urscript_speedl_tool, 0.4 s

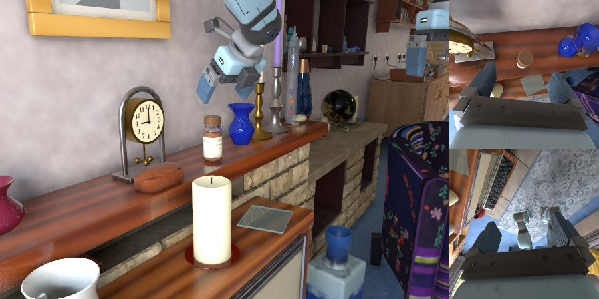R 405 40 709, 0 100 0, 99 0 15, 94. L -2 92 794, -39 78 50, 79 1 61, 94. Camera 401, 0 27 96, 100 0 0

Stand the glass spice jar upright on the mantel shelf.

speedl(in_tool([0.000, 0.000, 0.000, 0.00, 0.00, 0.00]), a=5) # right
rq_move(0) # right
speedl(in_tool([0.003, 0.012, 0.037, 0.00, 0.01, -0.01]), a=5) # left
rq_move(0) # left
